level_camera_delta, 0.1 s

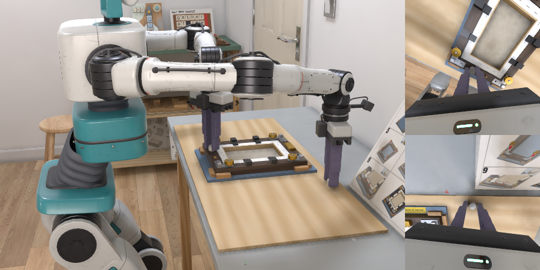R 325 544 1169, 0 100 0, 3 0 -100, 32. L 14 507 1345, 0 100 0, 73 0 -69, 19. Base. Camera 1350, -1 33 94, 100 3 0

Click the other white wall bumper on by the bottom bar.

R500500500 L500504500500521500481 B500500500
